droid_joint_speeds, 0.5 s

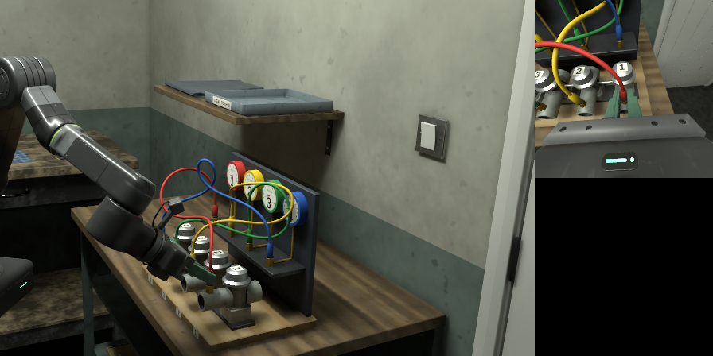R joints 29 48 60 59 60 -92, 709 -214 131, 65 49 -58, 60 -80 0, 12. Torso joints 432. Base. Camera 954 -1321 648, -12 96 -27, 99 13 5

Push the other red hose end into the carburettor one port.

[0.00, 0.00, 0.00, 0.01, 0.00, -0.01, 0.72, 0.001, 0.000, 0.000, 0.000]
